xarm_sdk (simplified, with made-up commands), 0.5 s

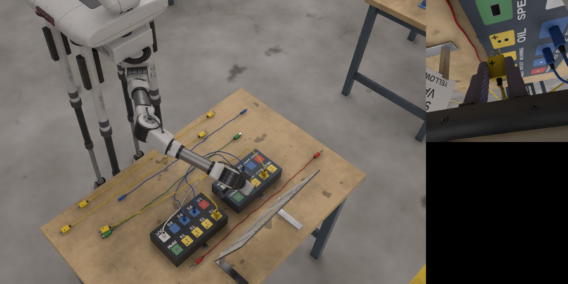R 887 30 112, 1 56 -83, -100 1 0, 23. Base. Camera 1511 -815 1649, -45 45 -77, 70 71 1
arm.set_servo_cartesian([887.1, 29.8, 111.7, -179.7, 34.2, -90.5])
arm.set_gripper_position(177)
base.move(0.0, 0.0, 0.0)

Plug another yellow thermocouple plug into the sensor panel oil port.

arm.set_servo_cartesian([873.4, 29.5, 112.1, -179.8, 34.3, -90.4])
arm.set_gripper_position(0)
base.move(-0.1, -0.2, 0.0)
